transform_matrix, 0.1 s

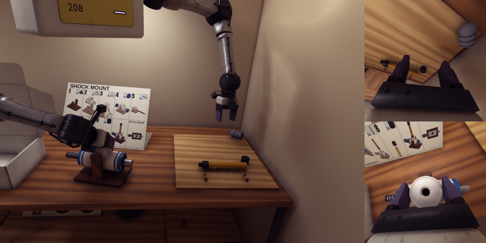R 3 10 147, -40 65 -64, 85 53 0, 70. L 209 545 157, 8 -9 -99, 48 88 -5, 66. Base. Camera 657 -336 539, -58 71 -39, 76 65 6
right matrix: -0.338 0.850 -0.403 0.003 0.545 0.526 0.652 0.010 0.767 0.001 -0.642 0.147; gripper: 0.070
left matrix: -0.876 0.477 0.076 0.209 0.470 0.878 -0.095 0.545 -0.111 -0.047 -0.993 0.157; gripper: 0.066
base: 0.000 0.000 0.000

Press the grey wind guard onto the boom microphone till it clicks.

right matrix: -0.335 0.850 -0.407 0.003 0.545 0.527 0.652 0.010 0.768 -0.003 -0.640 0.147; gripper: 0.060
left matrix: -0.982 0.186 0.031 0.218 0.185 0.982 -0.041 0.601 -0.038 -0.035 -0.999 0.146
